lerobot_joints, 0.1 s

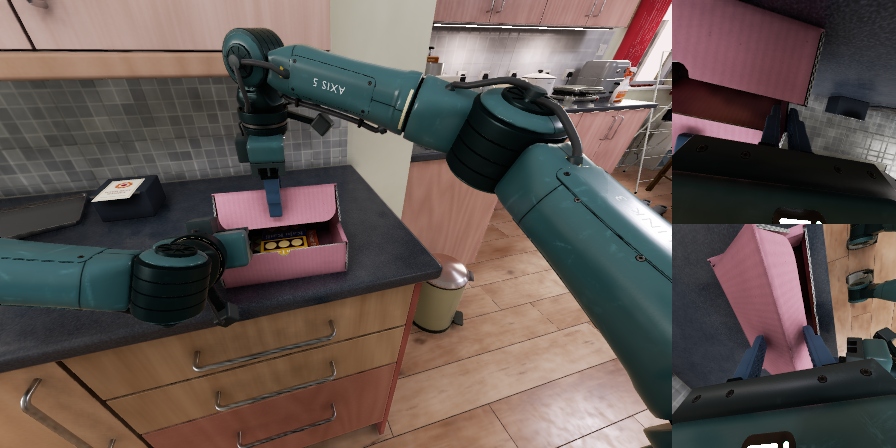R joints 108 4 -87 61 -80 99 -31, 529 9 144, 8 1 -100, -100 2 -8, 52. L joints 108 35 -111 129 -153 85 107, 512 105 91, 92 1 -39, -2 100 -2, 11. Torso joints 318. Base. Camera 116 -17 356, 82 -16 -55, -19 -98 0
{"right_j1.pos": 108.2, "right_j2.pos": 4.3, "right_j3.pos": -86.9, "right_j4.pos": 61.1, "right_j5.pos": -79.8, "right_j6.pos": 99.5, "right_j7.pos": -30.9, "right_grip.pos": 47, "left_j1.pos": 107.7, "left_j2.pos": 34.9, "left_j3.pos": -110.6, "left_j4.pos": 129.0, "left_j5.pos": -152.6, "left_j6.pos": 84.8, "left_j7.pos": 107.5, "left_grip.pos": 10, "t1.pos": 318.0, "forward.pos": 0.0, "left.pos": 0.0, "turn_left.pos": 0.0}

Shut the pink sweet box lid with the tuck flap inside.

{"right_j1.pos": 107.9, "right_j2.pos": 4.3, "right_j3.pos": -87.1, "right_j4.pos": 60.9, "right_j5.pos": -80.0, "right_j6.pos": 99.3, "right_j7.pos": -31.0, "right_grip.pos": 46, "left_j1.pos": 108.3, "left_j2.pos": 35.3, "left_j3.pos": -110.0, "left_j4.pos": 131.4, "left_j5.pos": -151.8, "left_j6.pos": 86.8, "left_j7.pos": 107.7, "left_grip.pos": 10, "t1.pos": 317.8, "forward.pos": 0.0, "left.pos": 0.0, "turn_left.pos": 0.0}
